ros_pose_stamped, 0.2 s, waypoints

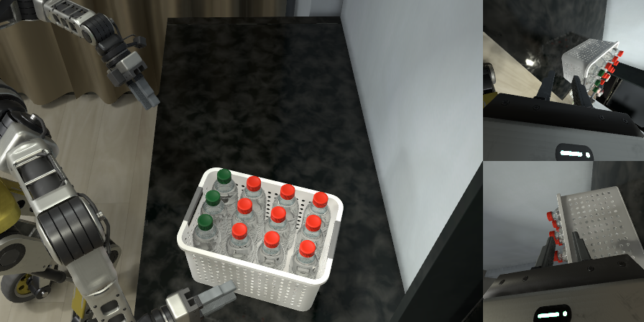R 174 -659 910, 95 -30 0, 0 0 -100, 34. L 375 -193 970, 6 -71 -70, 3 -70 71, 34. Camera -133 -981 1869, 46 43 -78, 69 -72 1
right_pose: {position: {x: 0.1742, y: -0.6591, z: 0.9100}, orientation: {x: -0.418, y: 0.569, z: -0.570, w: 0.419}}
right_gripper: {position: 0.0337}
left_pose: {position: {x: 0.3747, y: -0.1925, z: 0.9697}, orientation: {x: 0.922, y: 0.023, z: 0.022, w: 0.385}}
left_gripper: {position: 0.0338}

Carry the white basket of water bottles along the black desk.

right_pose: {position: {x: 0.1932, y: -0.6920, z: 0.9099}, orientation: {x: -0.423, y: 0.566, z: -0.567, w: 0.423}}
left_pose: {position: {x: 0.3696, y: -0.2252, z: 0.9559}, orientation: {x: 0.887, y: 0.026, z: 0.027, w: 0.459}}
